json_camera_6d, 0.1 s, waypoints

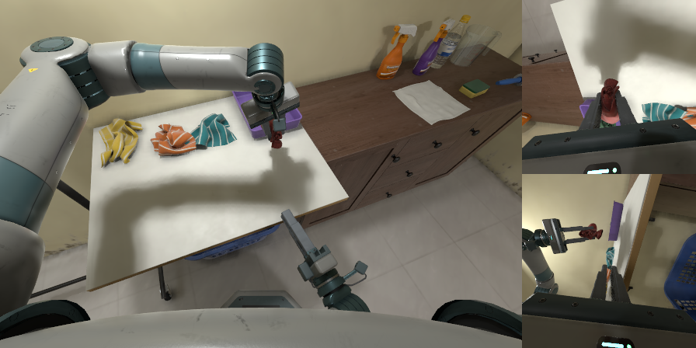R 70 115 622, -46 -74 49, 0 55 83, 10. L 41 -121 673, 13 27 95, -91 42 1, 29. Base. Head 0 56. Camera 1446, 0 -56 -83
{"right": {"position": [0.070, 0.115, 0.622], "rotation": [0.886, -0.388, 0.255, 0.002, 0.552, 0.834], "gripper": 0.010}, "left": {"position": [0.041, -0.121, 0.673], "rotation": [0.400, 0.864, -0.305, -0.907, 0.422, 0.005], "gripper": 0.029}, "base": [0.000, 0.000, 0.000], "head": [0.000, 0.977]}

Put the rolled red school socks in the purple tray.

{"right": {"position": [0.070, 0.114, 0.622], "rotation": [0.888, -0.385, 0.250, 0.007, 0.555, 0.832], "gripper": 0.010}, "left": {"position": [0.055, -0.170, 0.700], "rotation": [0.397, 0.865, -0.308, -0.898, 0.435, 0.062], "gripper": 0.029}, "base": [0.000, 0.000, -0.001], "head": [0.013, 0.972]}
